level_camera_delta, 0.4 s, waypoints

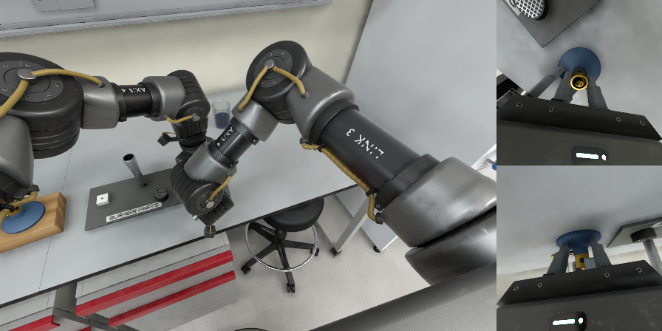R -131 550 402, -26 70 66, -93 0 -36, 40. L -141 520 434, 0 100 0, 44 0 90, 30. Camera 575, 0 73 68, 100 0 0

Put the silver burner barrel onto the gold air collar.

R501502501500500499499 L500497501500494500514
